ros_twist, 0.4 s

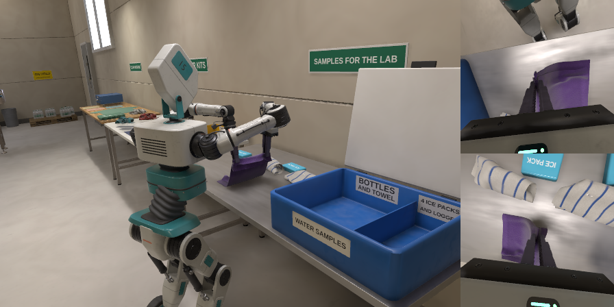R 507 -216 165, 5 13 -99, -34 -93 -14, 11. L 337 -140 165, -7 -20 -98, 34 92 -21, 9. Base. Camera -962 -1156 687, 75 60 -28, 61 -79 -7

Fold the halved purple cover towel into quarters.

right_twist: {linear: {x: -0.008, y: -0.021, z: 0.132}, angular: {x: 0.12, y: -0.04, z: 0.00}}
right_gripper: {position: 0.007}
left_twist: {linear: {x: -0.007, y: -0.020, z: 0.130}, angular: {x: -0.17, y: 0.07, z: 0.00}}
left_gripper: {position: 0.005}
cmd_vel: {linear: {x: 0.000, y: 0.000}, angular: {z: 0.000}}
